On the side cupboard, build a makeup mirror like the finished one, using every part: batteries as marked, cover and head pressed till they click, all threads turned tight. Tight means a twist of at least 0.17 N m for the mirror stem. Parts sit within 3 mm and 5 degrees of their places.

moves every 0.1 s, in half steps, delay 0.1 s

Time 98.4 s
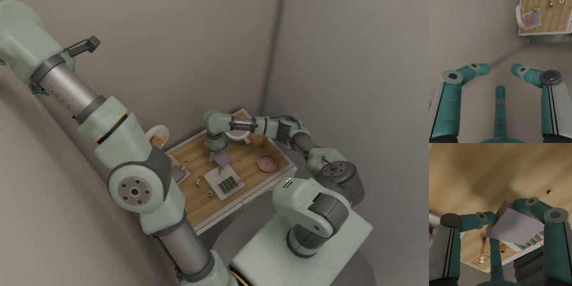C559 R495795409500600501580500441046t500482640i537509644m464508644e565739400 L417626359487589543583533456039t500528647i524486646m476486647e466619299

R536492408500400500500t500515490i452485472
R536500408499400499500t500512492
R534510410499400499500t500510494i451486472m548487472
R533518411499404499500e517534477
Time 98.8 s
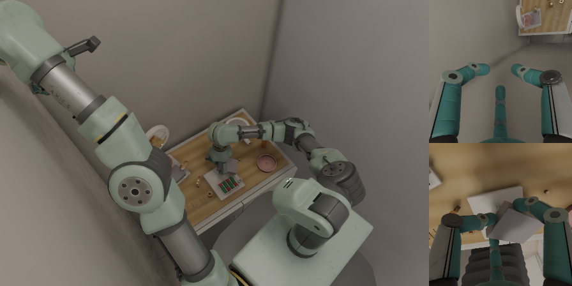C559 R500794395500600501600500493044t500485638i537508644m464507644e570741399 L417626359487589543583534456039t500528647i524486646m476486647e466619299

R530528417499410499500
R526536429499424499500
R519542448497446500500m549488472
R511536469499466501500
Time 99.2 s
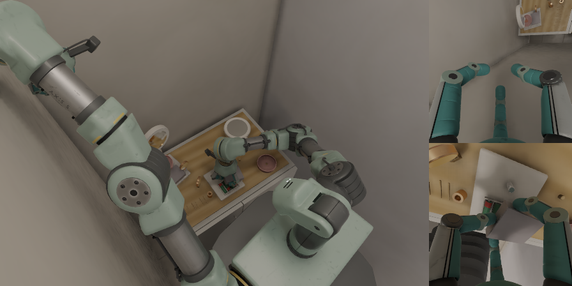C559 R505798382500600500590500543044t500485639i537508644m464507644e573747395 L417626359487589543583534456039t500528647i524486646m476486647e465620298

R506522483
hold
hold
Ri450487472
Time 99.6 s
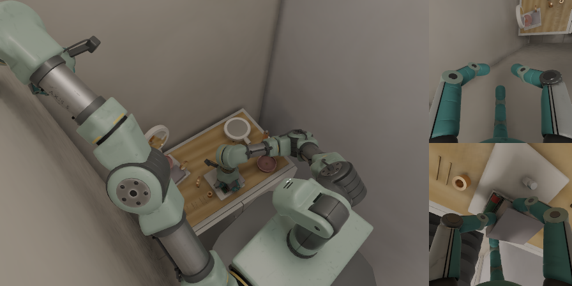C559 R507803378500600500583500556044t500484639i537507644m464507644e575750392 L417626359487589543583534456039t500528647i524486646m476486647e465620298

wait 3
R500500500
Ri450488471m549489472
hold
Rt500510494
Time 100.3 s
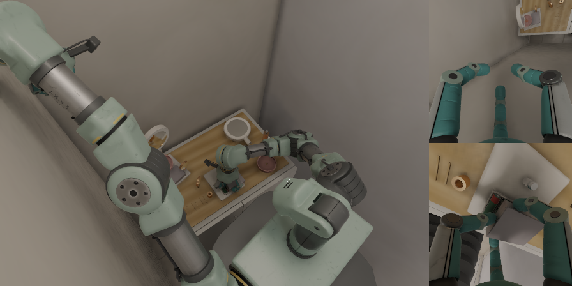C559 R507804378500600500583500556044t500484639i537508644m464507644e575750392 L417626359487589543583534456039t500528647i524486646m476486647e465620298

hold
Rm550489472
hold
R500498497500500500500t500510495
R496498496503500497500
R492500494504500493500
R486502489506500489500
R483502486507500484500m550489471
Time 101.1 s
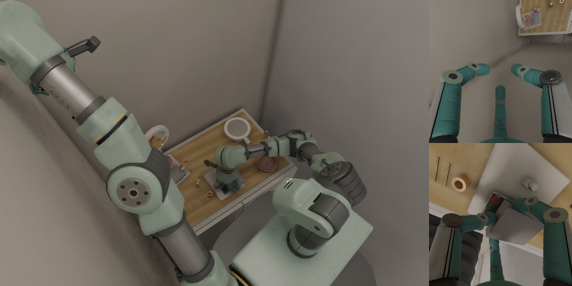C559 R506804378501600501583498555044t500484639i537508644m464507644e573750392 L417626359487589543583534456039t500528647i524486646m476486647e465620298

R479502484509500483500i449488471
R479502484511500483500t500509495
R482502487510500484500
R486500489509500489500
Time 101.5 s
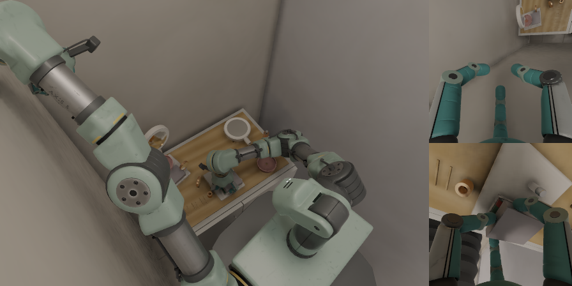C559 R503805376510599505583489555044t500484639i537508644m464507644e565749392 L417626359487589543583534456039t500528647i524486646m476486647e465620298

hold
Ri449488470
hold
hold
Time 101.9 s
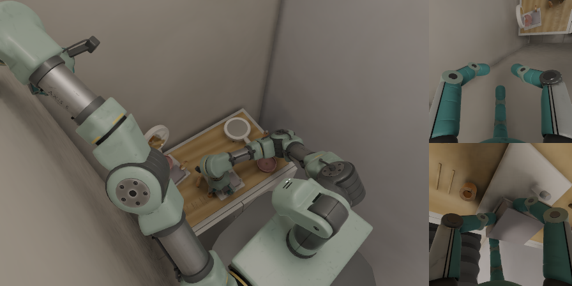C559 R502805375515598508582483555044t500484639i537508644m464507644e559748392 L417626359487589543583534456039t500528647i524486646m476486647e465620298

Rt500508495
Rm551490470
R500502497501500499500
R500512497501500496500t500508496
R501518496503500494500
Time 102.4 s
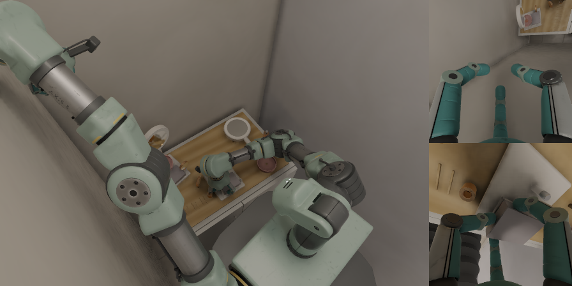C559 R501805375515598509582483555044t500484639i537507644m464507644e559748392 L417626359487589543583534456039t500528647i524486646m476486647e465620298

R501520496
R501516496e497516483
R500514497i448489470
hold
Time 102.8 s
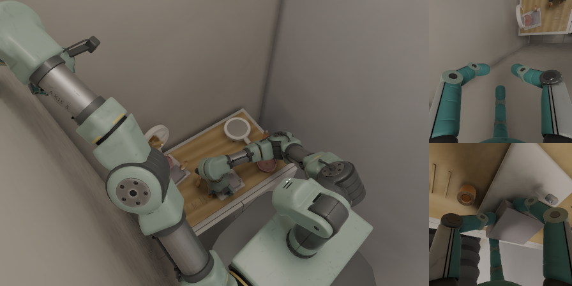C559 R502809375518598510581480554045t500484639i537507644m464507644e558750390 L417626359487589543583533456039t500528647i524486646m476486647e465620299

R501504499t500507496
Ri448489469
hold
hold
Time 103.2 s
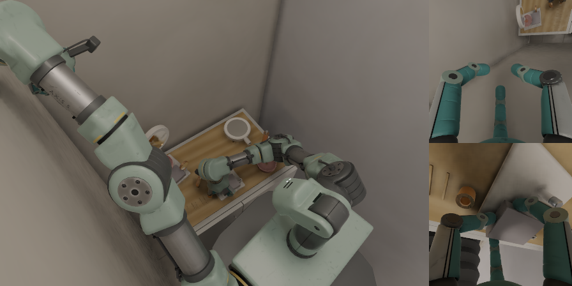C559 R502810375518598510581480554045t500484639i537508644m464507644e558751389 L417626359487589543583534456039t500528647i524486646m476486647e466619299

R501498499500500503500t500502500i454493478m546494478
R501498499497500506500t500496502i460497484m540498484
R501496499493500510500t500490504i466501490m533502490
R504496499491500514500t500485505i474506494m526506495
